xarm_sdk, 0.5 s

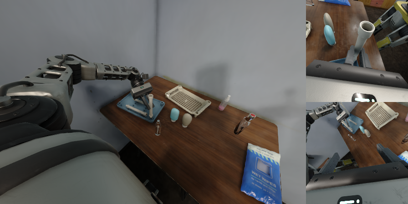R 390 -125 352, 10 77 -62, 86 -38 -34, 110. L 389 299 120, -23 -81 -53, -96 27 0, 16. Base. Head 39 43. Camera 104 52 506, 57 46 -69, 63 -78 0
right.set_servo_cartesian([390.5, -125.4, 352.4, -151.7, -44.8, 45.2])
right.set_gripper_position(850)
left.set_servo_cartesian([388.8, 299.3, 119.8, 179.6, -57.7, -105.4])
left.set_gripper_position(120)
base.move(0.0, 0.0, 0.0)
head.move(38.9, 43.3)

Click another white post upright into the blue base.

right.set_servo_cartesian([390.4, -125.4, 352.4, -151.7, -44.8, 45.2])
left.set_servo_cartesian([389.0, 299.3, 105.4, 179.7, -57.5, -105.7])
left.set_gripper_position(0)
